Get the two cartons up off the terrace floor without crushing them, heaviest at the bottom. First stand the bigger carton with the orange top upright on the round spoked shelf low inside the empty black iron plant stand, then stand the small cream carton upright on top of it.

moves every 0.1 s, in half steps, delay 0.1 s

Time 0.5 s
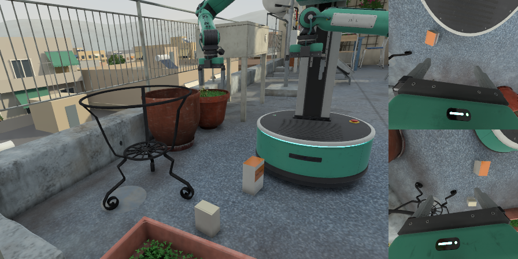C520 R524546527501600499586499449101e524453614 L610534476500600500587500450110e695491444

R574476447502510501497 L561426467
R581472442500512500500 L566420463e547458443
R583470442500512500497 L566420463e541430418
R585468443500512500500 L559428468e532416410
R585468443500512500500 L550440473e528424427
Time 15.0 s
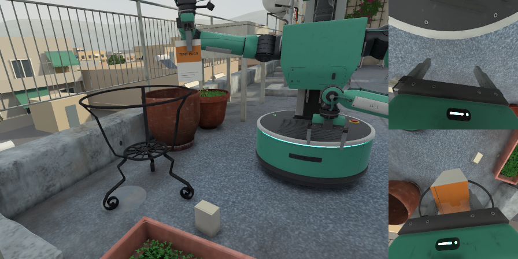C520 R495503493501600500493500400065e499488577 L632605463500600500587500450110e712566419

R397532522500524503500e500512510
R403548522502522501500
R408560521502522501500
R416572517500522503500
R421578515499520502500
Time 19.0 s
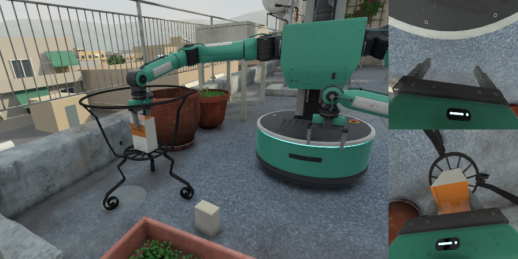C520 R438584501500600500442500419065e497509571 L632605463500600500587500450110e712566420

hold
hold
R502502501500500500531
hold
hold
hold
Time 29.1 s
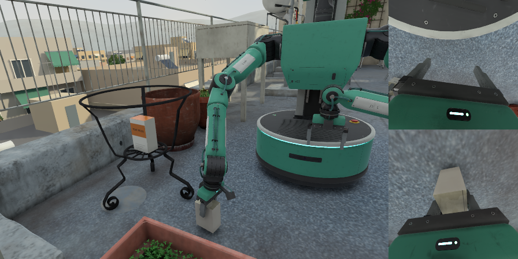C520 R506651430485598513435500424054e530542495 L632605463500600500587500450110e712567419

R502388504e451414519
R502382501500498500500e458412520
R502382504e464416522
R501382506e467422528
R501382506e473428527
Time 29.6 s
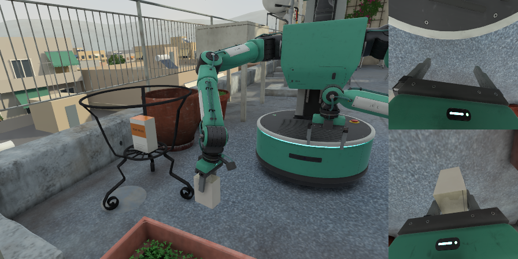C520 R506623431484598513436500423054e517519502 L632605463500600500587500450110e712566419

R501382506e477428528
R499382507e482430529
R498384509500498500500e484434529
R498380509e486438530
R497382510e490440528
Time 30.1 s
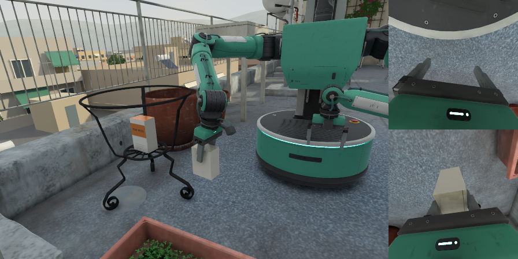C520 R506593433484598512437500422054e511500510 L632605463500600500587500450110e712566419

R497382510501498498500e493444528
R494384513e494448529
R494384513e497448529
R490384515e499448530
R489384517500498500500e499452530
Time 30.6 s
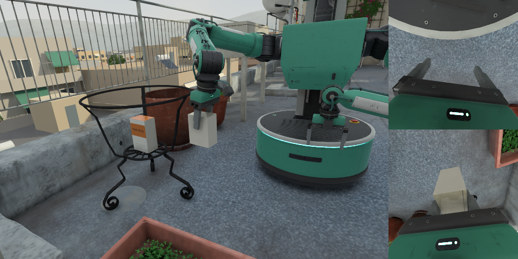C520 R504563436485598513438500422054e508484519 L632605463500600500587500450110e712567419

R485386521e499456533
R483388525e500458531
R479392529e501462534
R471392536500498500500e500464538
R461402545e497470542
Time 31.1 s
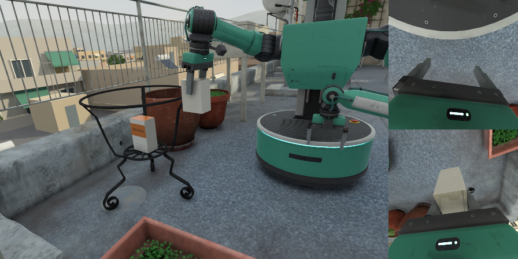C520 R499534443484598512438500421054e508472528 L632605463500600500587500450110e712566419

R452410553e495476547
R441430563e491486552
R430446570500498500500e487496557
R425466576e485506560
R421480578e485512560
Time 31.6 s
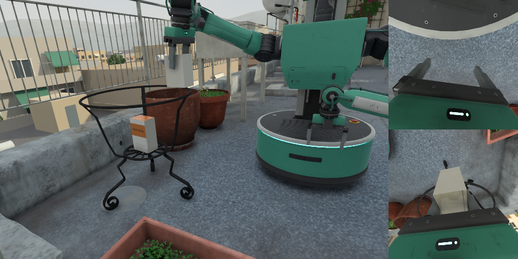C520 R484515458485598512440500420054e506467543 L632605463500600500587500450110e712566419

R420494579e486516558
R420504579502498501500e486522556
R420516579e487526551
R421524575e489528548
R422532574e490530544
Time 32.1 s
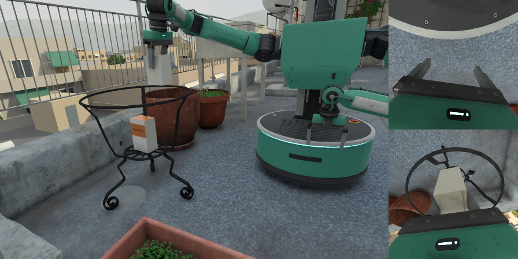C520 R463517478484598512441501420054e502472559 L632605463500600500587500450110e712566419

R425540573e492532542
R430550570500498500500e491534536
R434560565e492534532
R442570556e491544526
R451574548e492548522
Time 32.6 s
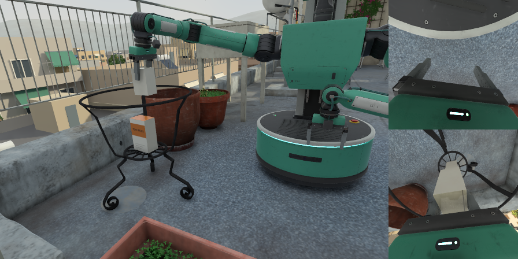C520 R444530496484598512441501419054e500480570 L632605463500600500587500450110e712566419

R464570535
R477558525
R489542514
R494530508
R499512502
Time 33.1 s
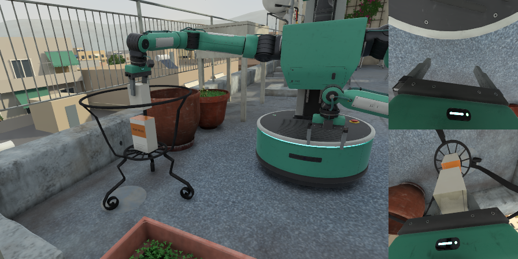C520 R436547504484598512441501419054e499489574 L632605463500600500587500450110e712566419

hold
hold
R503506500
R503518497500498500500
R501532498500496500500
R501534498
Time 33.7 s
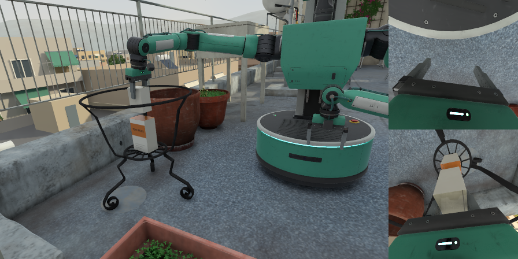C520 R436550503484598512442501419054e498490574 L632605463500600500587500450110e712566419

R501528498499498502500
R501518498
R502510501
R502508501
hold
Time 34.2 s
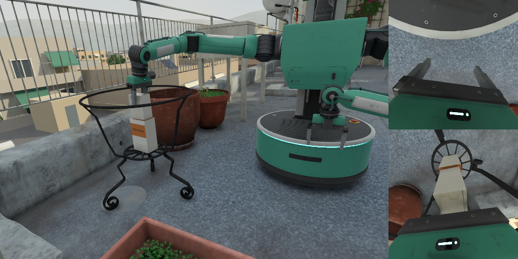C520 R436557503484598511443500418054e498493574 L632605463500600500587500450110e712566419

hold
hold
R502500501501500498531
hold
hold
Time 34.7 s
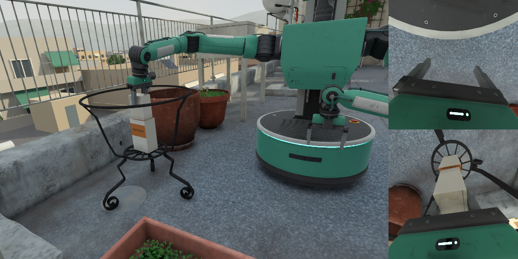C520 R436558503484598511443500418067e498493573 L632605463500600500587500450110e712566419

hold
hold
hold
R502484501500500500525
R502468501e503486500
R504442501e503480500
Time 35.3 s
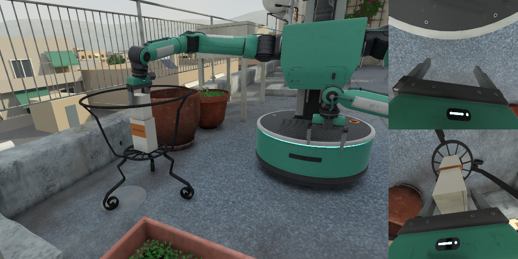C520 R436558503484598512443501418089e498493573 L632605463500600500587500450110e712566419

R509422502e505478507
R522404508e508478519
R537398515e507480526
R560412521e510490544
R575434528e511502556
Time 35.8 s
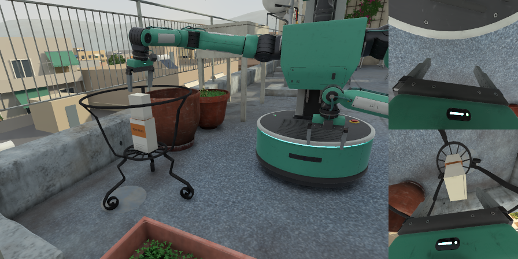C520 R440538504484598511443500418110e499487577 L632605463500600500587500450110e712566419

R577458529
R568474524500500500500
R552486519
R536492513
R518498507
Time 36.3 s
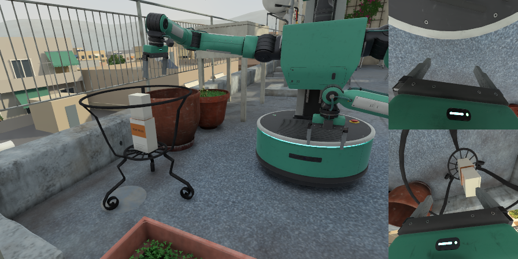C520 R457527511483598511443500418110e502490590 L632605463500600500587500450110e712566419

hold
hold
hold
hold
hold
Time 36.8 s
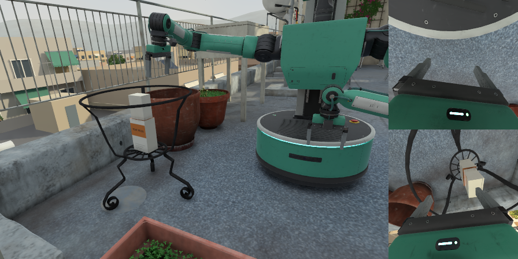C520 R459527511484598511443500418110e502491591 L632605463500600500587500450110e712566419

hold
hold
hold
hold
hold
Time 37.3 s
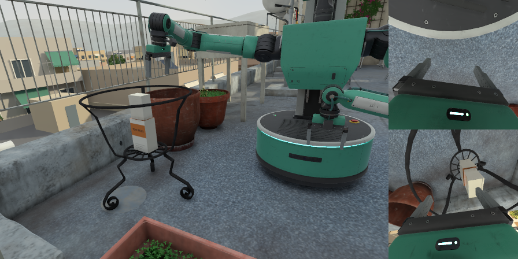C520 R459527511484598511443500418110e502491591 L632605463500600500587500450110e712566419

done
